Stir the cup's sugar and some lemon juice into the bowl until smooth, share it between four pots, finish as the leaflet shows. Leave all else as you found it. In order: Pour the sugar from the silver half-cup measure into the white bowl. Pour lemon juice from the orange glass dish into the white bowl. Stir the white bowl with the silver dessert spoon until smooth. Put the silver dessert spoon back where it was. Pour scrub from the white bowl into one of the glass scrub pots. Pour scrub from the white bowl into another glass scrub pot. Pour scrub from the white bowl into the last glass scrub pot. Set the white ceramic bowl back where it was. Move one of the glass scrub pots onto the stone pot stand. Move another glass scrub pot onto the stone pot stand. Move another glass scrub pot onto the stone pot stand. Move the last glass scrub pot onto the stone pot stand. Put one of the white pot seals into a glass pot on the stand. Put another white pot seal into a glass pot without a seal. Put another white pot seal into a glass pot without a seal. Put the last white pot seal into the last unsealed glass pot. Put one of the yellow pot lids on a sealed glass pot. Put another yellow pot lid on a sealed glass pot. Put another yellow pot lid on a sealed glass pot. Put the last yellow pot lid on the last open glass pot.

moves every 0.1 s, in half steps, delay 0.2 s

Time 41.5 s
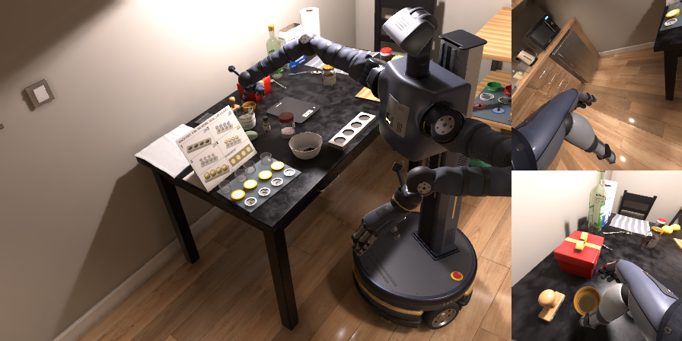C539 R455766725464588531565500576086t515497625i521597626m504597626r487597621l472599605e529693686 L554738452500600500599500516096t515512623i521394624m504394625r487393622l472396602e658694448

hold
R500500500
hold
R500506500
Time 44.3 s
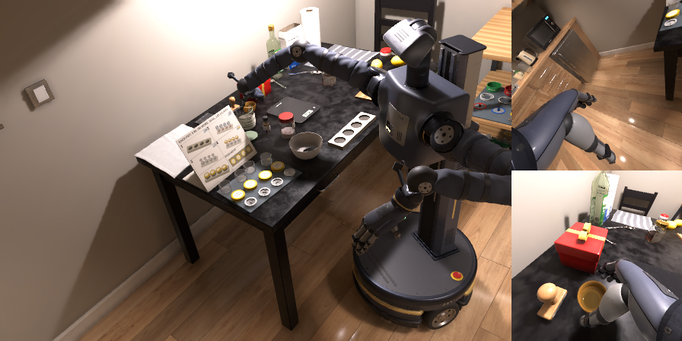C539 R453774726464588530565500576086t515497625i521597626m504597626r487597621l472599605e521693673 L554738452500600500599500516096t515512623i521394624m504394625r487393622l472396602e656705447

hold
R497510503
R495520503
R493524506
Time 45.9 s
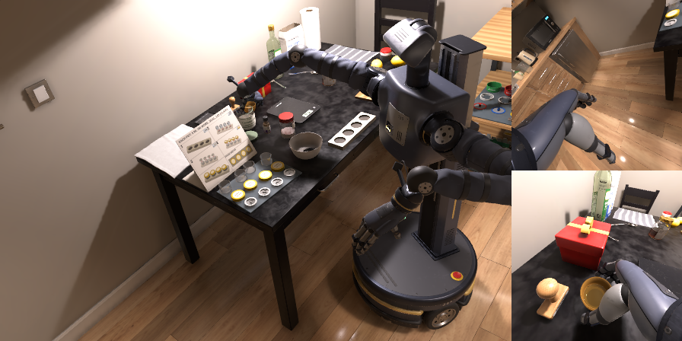C539 R451779727464588530565500576069t515505625i521589626m504589626r487587621l472591608e519698673 L554738452500600500599500516096t515512623i521394624m504394625r487393622l472396602e656705447

Rt500509500i500489500m500493500r500495500l500494500
Rt500502500i500501500m500500499r501500500
Rt501510499i499499499m501499498
Rt501517498i499496499m501497498r500501500
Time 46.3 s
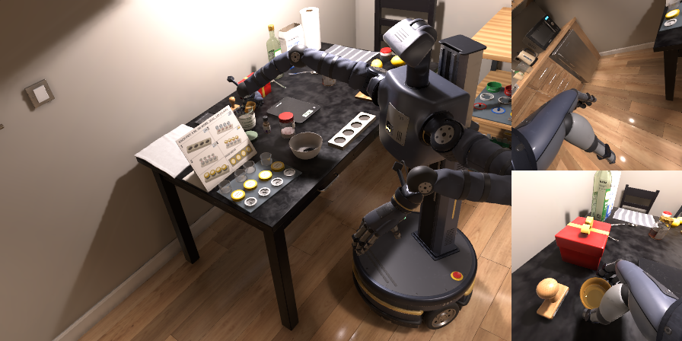C539 R451779727464588530565500576058t515508625i521581626m504581626r487577621l472580609e519698673 L554738452500600500599500516096t515512623i521394624m504394625r487393622l472396602e656705447

Ri499493499
Rt500516498i500489499m500491499r500497500l500497500
Ri500488499m500490499
Rt500516498m500490499r500497500l500497500
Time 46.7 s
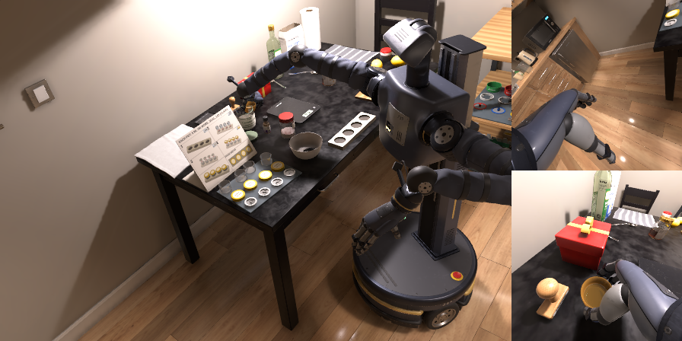C539 R451779727464588530565500576057t516512624i521583625m504584625r487579621l472581609e519698673 L554738452500600500599500516096t515512623i521394624m504394625r487393622l472396602e656705447

Rt500517498
hold
hold
hold
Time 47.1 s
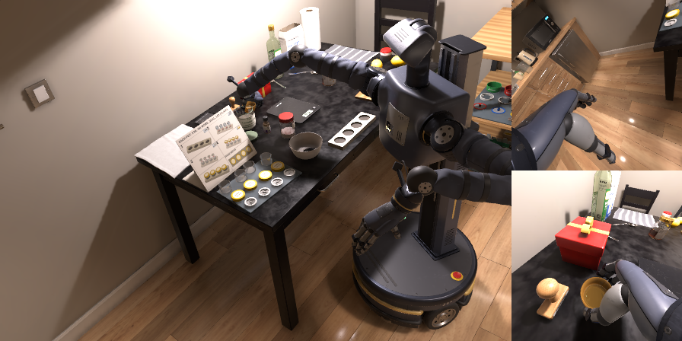C539 R451779727464588530565500576057t515510624i521581625m504582625r487576622l472577609e519698673 L554738452500600500599500516096t515512623i521394624m504394625r487393622l472396602e656705447

hold
R500490500
R500472500
R503450497502494499500
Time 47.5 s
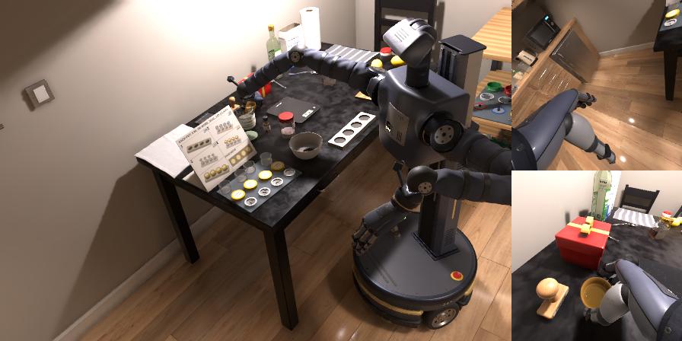C539 R451779727464588530565500576057t515510624i521581625m504582625r487576622l472577609e519698673 L554738452500600500599500516096t515512623i521394624m504394625r487393622l472396602e656705447

R509432487502484499500
R515426477500474500500
R520428468500462500500e565414526
R525432460500454500500e573416526
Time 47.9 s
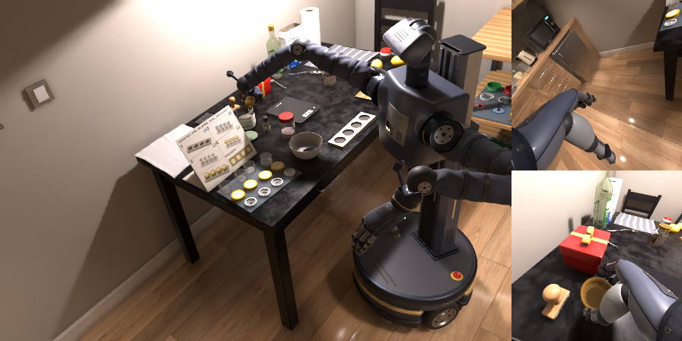C539 R452769726463588529560500580056t515510624i521581625m504582625r487576622l472577609e523690675 L554738452500600500599500516096t515512623i521394624m504394625r487393622l472396602e656705447

R526436458500452500500e579426525
R525446460500452500500e576442523
R525456460500454500500e572454520
R524468458500454500500e567464520
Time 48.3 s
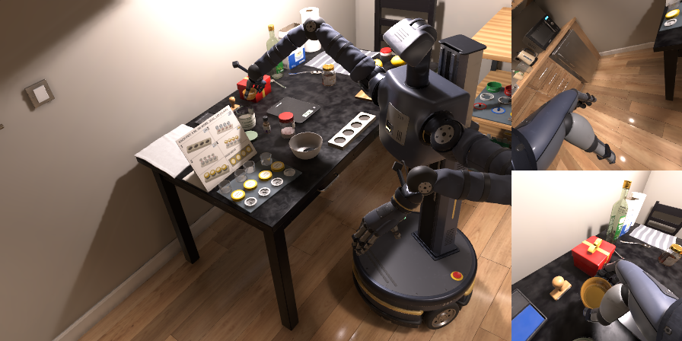C539 R457753716455588513527500596056t515510624i521581625m504582625r487576622l472577609e543669682 L554738452500600500599500516096t515512623i521394624m504394625r487393622l472396602e656704447

R524480458500452500500e563474519
R523488461500452500500e558480516
R523492461500452500500e554486515
R522494459500452500500e551488513 L500500500
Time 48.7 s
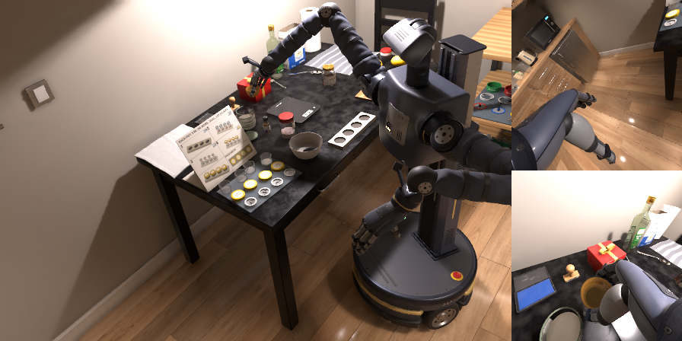C539 R461747708453588499496499600056t515510624i521581625m504582625r487576622l472577609e554664685 L554738452500600500599500516096t515512623i521394624m504394625r487393622l472396602e656704447

R522496459499452498500
R523496461499452498500
R520498459498452501500
R520500459498452501500
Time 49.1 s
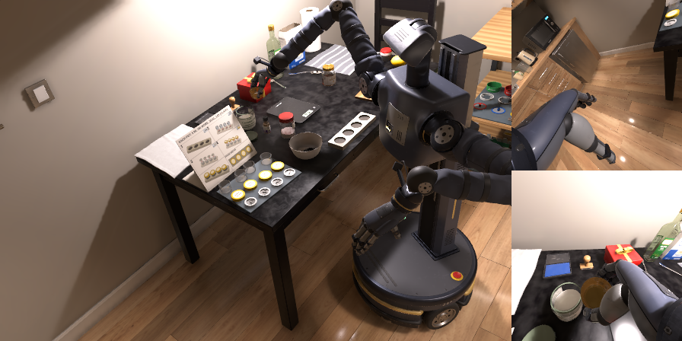C539 R466746698457588482461499592056t515510624i521581625m504582625r487576622l472577609e565661687 L554738452500600500599500516096t515512623i521394624m504394625r487393622l472396602e656704447

R522500459500452500500e522490498
R521500461500458500500e513488493
R515498471500466500500e509494496
R511500479500472500500e520518522
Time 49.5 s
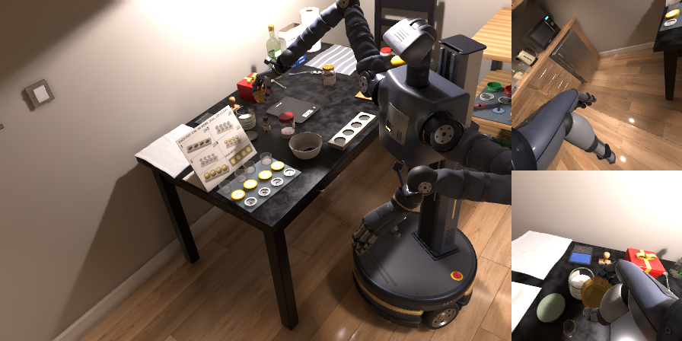C539 R472746687467588466428500569056t515510624i521581625m504582625r487576622l472577609e572659688 L554738452500600500599500516096t515512623i521394624m504394625r487393622l472396602e656704447

R511500479502472499500e542556557
R517502469500464500500e556594578
R519502462500454500500e549610576
R519500456500450500500
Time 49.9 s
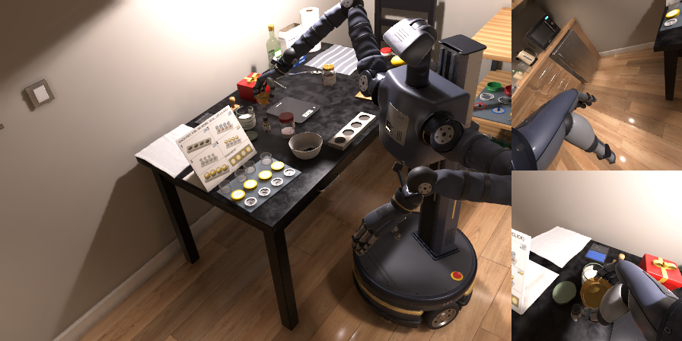C539 R475746682476588460414500551056t515510624i521581625m504582625r487576622l472577609e580669697 L554738452500600500599500516096t515512623i521394624m504394625r487393622l472396602e656704447

R519500454502450499500
R518500452502450499500
R519498454500450500500
R520498458500452500500
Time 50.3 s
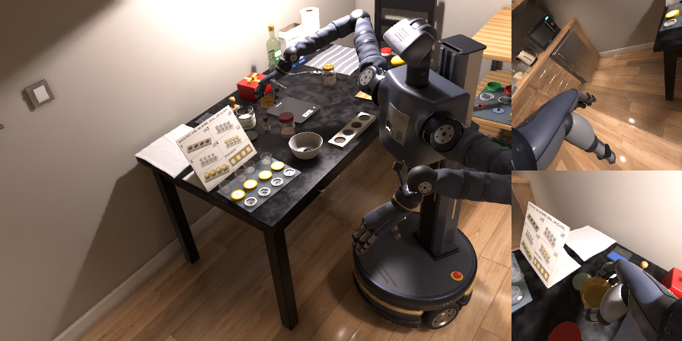C539 R479746673489588454402500522056t515510624i521581625m504582625r487576622l472577609e585685706 L554738452500600500599500516096t515512623i521394624m504394625r487393622l472396602e656704447

R520500458500452500500
R519500456500452500500
R519500456500452500500
R519500456500452500500
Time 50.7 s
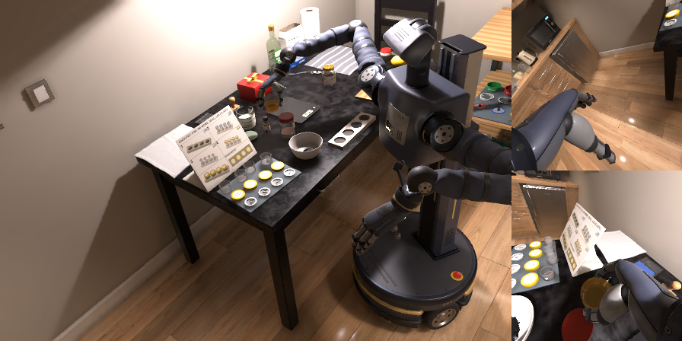C539 R485746662509588454402500481056t515510624i521581625m504582625r487576622l472577609e580698710 L554738452500600500599500516096t515512623i521394624m504394625r487393622l472396602e656704447

R519500456500452500500
R519500456500452500500
R519502454500452500500
R519504454500452500500
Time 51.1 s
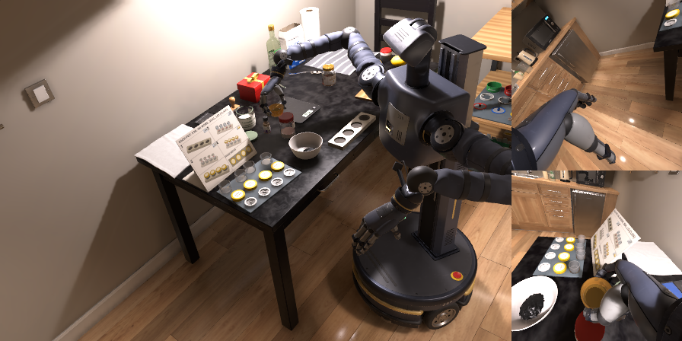C539 R489746654523588459413500451056t515510624i521581625m504582625r487576622l472577609e574703710 L554738452500600500599500516096t515512623i521394624m504394625r487393622l472396602e656704447

R519506454500452500500
R521510453500452500500
R521512453500452500500
R521512453502452499500
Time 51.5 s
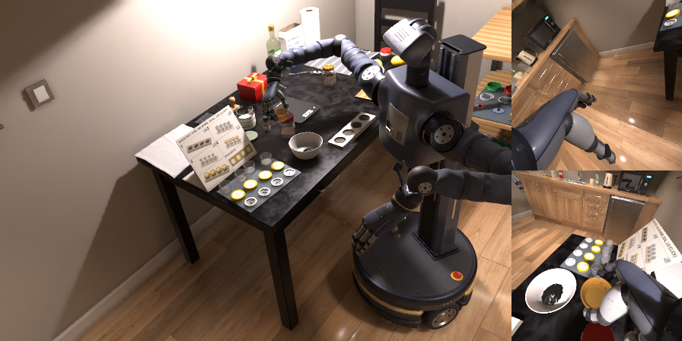C539 R494747643537589472440499420056t515510624i521581625m504582625r487576622l472577609e560711707 L554738452500600500599500516096t515512623i521394624m504394625r487393622l472396602e656704447

R523512453501452498500
R522514451499452498500
R522512451500452500500
R523512453500452500500
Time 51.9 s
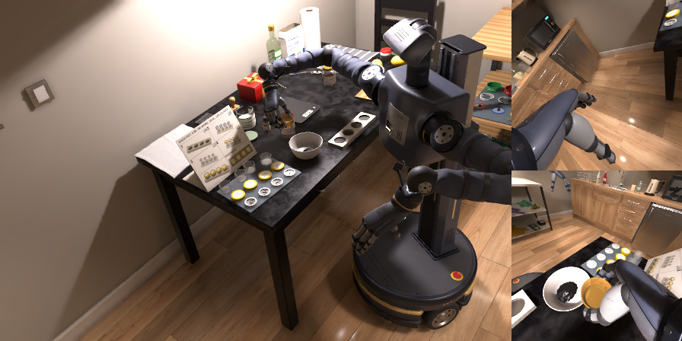C539 R499750634544588485468500405056t515510624i521581625m504582625r487576622l472577609e551717703 L554738452500600500599500516096t515512623i521394624m504394625r487393622l472396602e656704447

R523512453500452500500
R523514453500454500500
R523518455500454500500t500518498i500491499m500492499r500498499
R519516462500462500500
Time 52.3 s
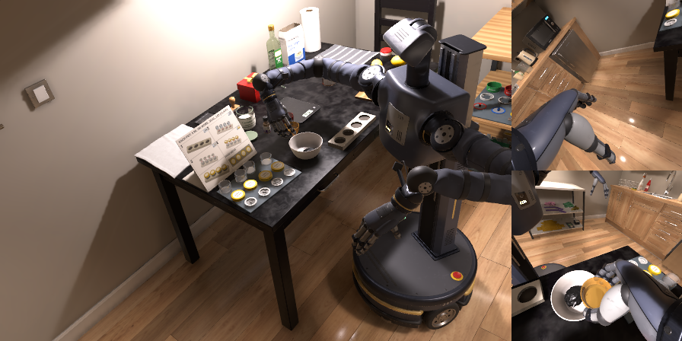C539 R504753625547588502504500400056t515510624i521581625m504582625r487576622l472577609e538725695 L554738452500600500599500516096t515512623i521394624m504394625r487393622l472396602e656704447

R513514472500474500500
R507508486500486500500
hold
hold
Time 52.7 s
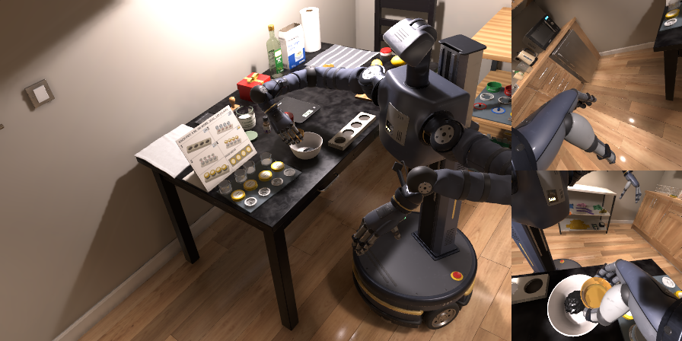C539 R508757616544588516533500406056t515510624i521581625m503582625r487576621l472577609e529731686 L554738452500600500599500516096t515512623i521394624m504394625r487393622l472396602e656704447

hold
hold
hold
hold
